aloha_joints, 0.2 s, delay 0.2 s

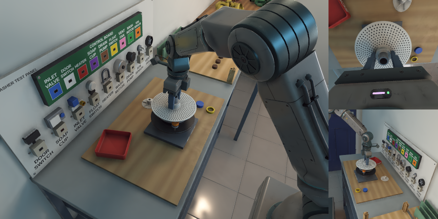R joints -7 34 -39 98 25 56 -47, 547 -186 993, 1 0 -100, 11 -99 0, 43. Torso joints 532. Base. Camera 275 358 1527, 36 -63 -69, -85 -53 4
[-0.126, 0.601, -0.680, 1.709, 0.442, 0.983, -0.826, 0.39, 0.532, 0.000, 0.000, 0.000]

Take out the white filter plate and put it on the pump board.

[-0.148, 0.575, -0.713, 1.681, 0.426, 1.039, -0.813, 0.30, 0.533, 0.000, 0.000, 0.000]
